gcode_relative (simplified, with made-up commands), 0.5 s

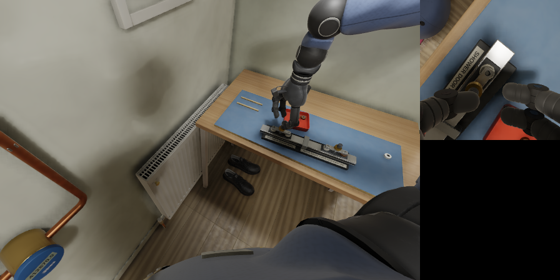R 551 -426 95, -1 1 -100, 99 -14 -1, 25, tips 0 -24 162, 15 23 161, -15 24 160. Base. Camera 138 -14 606, 60 -17 -78, -26 -96 1

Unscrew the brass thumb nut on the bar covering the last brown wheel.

G91 G1 X-41.6 Y-36.0 Z23.6 A0.0 B0.4 C-7.3 S28.3
M100 (thumb) 0.0 4.9 -9.0
